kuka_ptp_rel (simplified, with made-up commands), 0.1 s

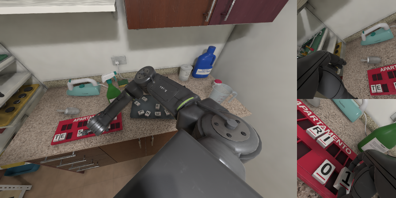R joints 82 17 -116 99 42 -81 124, 504 -50 946, 0 0 -100, 90 -43 0, 23, tips 13 15 91, 14 63 91, 5 38 52, -8 36 47, -18 35 43. L joints 132 43 -115 105 88 -68 62, 547 168 1295, 0 0 -100, -100 0 0, 81, tips 13 10 103, 18 -89 104, 3 -90 105, -11 -90 102, -24 -88 86. Torso joints 856. Base. Head -41 48. Camera 115 -49 1524, 50 -44 -75, -66 -75 0

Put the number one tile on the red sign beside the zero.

R: PTP_REL {A1 0.70, A2 -0.42, A3 -0.67, A4 -0.11, A5 0.68, A6 0.44, A7 0.38}
R: GRIP(7.7)
L: PTP_REL {A1 0.00, A2 0.01, A3 0.01, A4 -0.09, A5 0.06, A6 -0.01, A7 -0.10}
